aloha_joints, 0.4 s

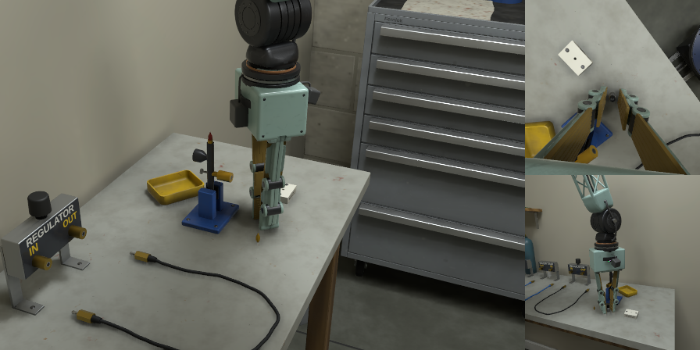R joints 31 50 105 0 25 -72, 687 -393 24, 0 0 -100, -65 76 0, 24. Torso joints 164. Camera 373 479 606, 30 -82 -48, -93 -36 3
[0.539, 0.881, 1.832, 0.003, 0.431, -1.253, 0.14, 0.164]

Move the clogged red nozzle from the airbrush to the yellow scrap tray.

[0.535, 0.793, 1.842, 0.007, 0.485, -1.209, 0.14, 0.164]
